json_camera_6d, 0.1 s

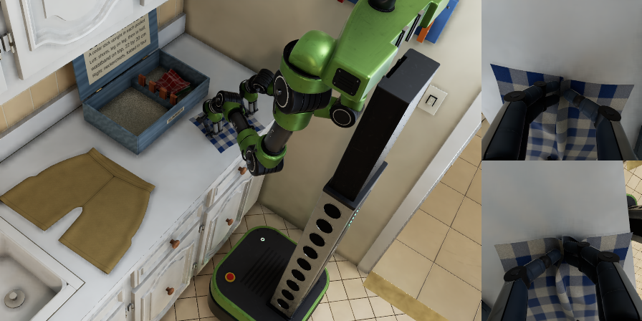R 21 -210 2167, -10 63 77, 64 64 -44, 5, tips 0 -10 143, 12 12 145, -12 12 145. L -125 -118 2063, -13 64 76, -67 -62 40, 5, tips 0 11 143, 12 -11 144, -12 -10 144. Base. Camera 1539, 15 -62 -77
{"right": {"position": [0.021, -0.210, 2.167], "rotation": [0.765, -0.445, 0.465, 0.636, 0.636, -0.437], "gripper": 0.005, "thumb": [0.000, -0.010, 0.143], "index": [0.012, 0.012, 0.145], "middle": [-0.012, 0.012, 0.145]}, "left": {"position": [-0.125, -0.118, 2.063], "rotation": [-0.726, 0.458, -0.513, -0.675, -0.620, 0.401], "gripper": 0.005, "thumb": [0.000, 0.011, 0.143], "index": [0.012, -0.011, 0.144], "middle": [-0.012, -0.010, 0.144]}, "base": [0.000, 0.000, 0.000]}

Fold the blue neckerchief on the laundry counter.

{"right": {"position": [0.021, -0.209, 2.168], "rotation": [0.766, -0.446, 0.463, 0.635, 0.637, -0.437], "gripper": 0.002, "thumb": [0.000, -0.009, 0.143], "index": [0.012, 0.010, 0.145], "middle": [-0.012, 0.010, 0.145]}, "left": {"position": [-0.125, -0.114, 2.066], "rotation": [-0.725, 0.456, -0.515, -0.676, -0.616, 0.405], "gripper": 0.002, "thumb": [0.000, 0.010, 0.143], "index": [0.012, -0.010, 0.144], "middle": [-0.012, -0.010, 0.145]}, "base": [0.000, 0.000, 0.000]}
